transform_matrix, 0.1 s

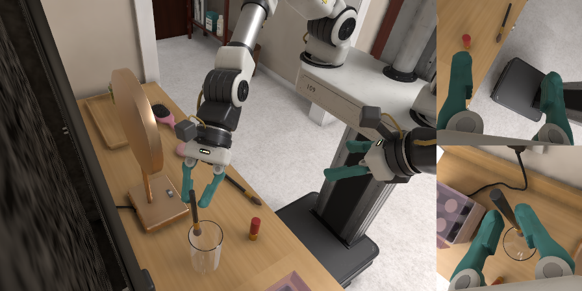R 634 81 253, 57 47 -67, 64 -77 0, 12. L 380 164 288, 13 -72 -68, -95 -28 12, 72. Camera 781 359 644, -42 -63 -66, -85 53 4
right matrix: 0.515 0.639 0.571 0.634 0.431 -0.769 0.471 0.081 0.741 0.003 -0.672 0.253; gripper: 0.012
left matrix: 0.280 -0.951 0.130 0.380 -0.630 -0.284 -0.723 0.164 0.724 0.121 -0.679 0.288; gripper: 0.072

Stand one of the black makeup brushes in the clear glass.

right matrix: 0.515 0.639 0.572 0.634 0.431 -0.770 0.471 0.081 0.741 0.003 -0.672 0.251; gripper: 0.000
left matrix: 0.280 -0.951 0.130 0.380 -0.630 -0.284 -0.722 0.164 0.724 0.120 -0.679 0.288
